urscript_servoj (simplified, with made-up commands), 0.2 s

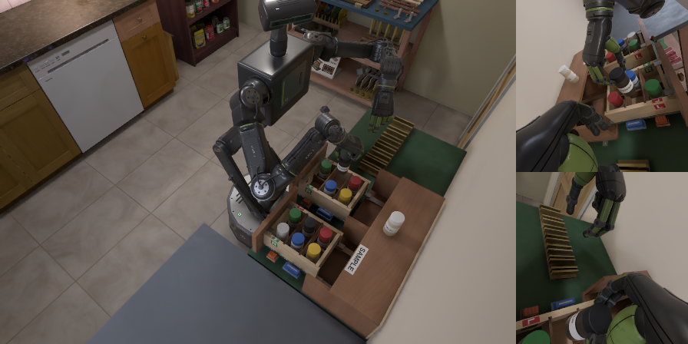R joints 53 35 -38 127 61 -95 22, 414 -89 231, 2 0 -100, 71 70 1, 35, tips 15 20 125, 25 70 126, 6 69 126, -10 42 56, -22 42 51. L joints 75 47 -58 118 88 -75 3, 419 93 264, 0 -1 -100, -43 90 -1, 49, tips 15 -15 124, 24 -79 125, 6 -79 125, -10 -40 66, -22 -39 59. Torso joints 456. Base. Camera 662 -938 1213, -38 48 -79, 79 61 -1
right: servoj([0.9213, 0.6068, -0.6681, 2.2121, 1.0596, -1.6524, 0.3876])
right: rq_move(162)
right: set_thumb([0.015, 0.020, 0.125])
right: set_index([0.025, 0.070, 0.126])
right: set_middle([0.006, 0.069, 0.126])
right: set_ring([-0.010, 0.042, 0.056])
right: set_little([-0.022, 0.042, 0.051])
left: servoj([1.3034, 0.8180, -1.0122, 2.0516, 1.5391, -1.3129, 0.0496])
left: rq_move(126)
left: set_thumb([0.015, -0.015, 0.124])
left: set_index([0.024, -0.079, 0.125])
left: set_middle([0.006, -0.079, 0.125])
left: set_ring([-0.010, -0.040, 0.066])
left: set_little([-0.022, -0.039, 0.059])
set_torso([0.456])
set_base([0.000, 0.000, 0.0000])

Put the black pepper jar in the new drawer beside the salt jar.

right: servoj([0.8937, 0.6161, -0.6761, 2.2150, 1.0455, -1.6327, 0.3787])
right: rq_move(202)
right: set_thumb([0.017, 0.041, 0.120])
right: set_index([0.023, 0.058, 0.123])
right: set_middle([0.006, 0.059, 0.121])
right: set_ring([-0.010, 0.042, 0.057])
right: set_little([-0.021, 0.042, 0.051])
left: servoj([1.3036, 0.8174, -1.0127, 2.0504, 1.5389, -1.3132, 0.0487])
left: set_thumb([0.016, -0.015, 0.124])
set_base([0.000, 0.000, 0.0001])
